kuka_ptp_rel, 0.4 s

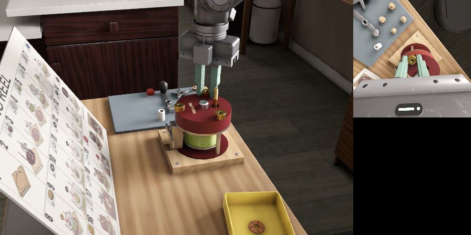R joints -15 42 85 0 53 118, 569 72 121, 0 0 -100, -97 22 0, 20. Torso joints 470. Camera 480 810 515, 17 -83 -53, -98 -21 1

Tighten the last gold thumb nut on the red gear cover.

PTP_REL {A1 -0.06, A2 -0.04, A3 0.09, A4 -0.04, A5 -0.05, A6 0.50}
GRIP(34.6)
